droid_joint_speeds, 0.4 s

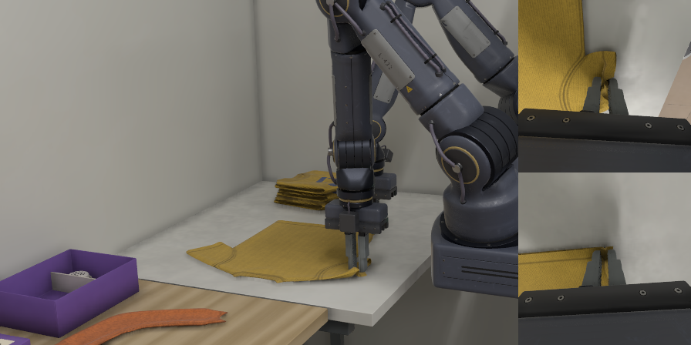R joints -33 49 -19 118 -14 22 122, 375 -88 794, 0 0 -100, -100 -1 0, 9. L joints -16 40 -6 133 -57 19 -22, 309 139 794, 0 0 -100, -100 -1 0, 10. Torso joints 500. Base. Camera -308 1589 1362, 48 -85 -23, -87 -48 -5

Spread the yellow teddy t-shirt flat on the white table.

[0.02, 0.01, 0.01, -0.04, 0.00, 0.03, -0.02, 0.95, 0.06, 0.00, 0.04, -0.04, 0.03, 0.03, -0.06, 1.00, 0.000, 0.000, 0.000, 0.000]
